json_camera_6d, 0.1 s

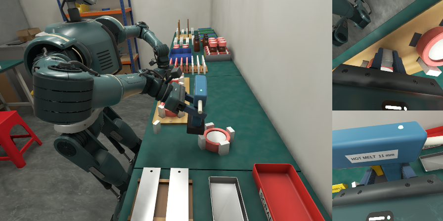R 116 -3 629, 90 41 15, -10 53 -84, 57. L -2 -136 1122, 9 85 51, 77 -39 51, 24. Base. Camera 513, -8 -85 -52
{"right": {"position": [0.116, -0.003, 0.629], "rotation": [0.425, -0.744, -0.516, -0.103, 0.527, -0.844], "gripper": 0.057}, "left": {"position": [-0.002, -0.136, 1.122], "rotation": [-0.633, -0.347, 0.692, 0.768, -0.390, 0.508], "gripper": 0.024}, "base": [0.000, 0.000, 0.000]}

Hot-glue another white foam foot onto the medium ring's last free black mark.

{"right": {"position": [0.115, -0.004, 0.628], "rotation": [0.423, -0.745, -0.516, -0.102, 0.527, -0.844], "gripper": 0.055}, "left": {"position": [0.002, -0.135, 1.119], "rotation": [-0.633, -0.347, 0.692, 0.768, -0.391, 0.507], "gripper": 0.023}, "base": [0.000, 0.000, 0.000]}
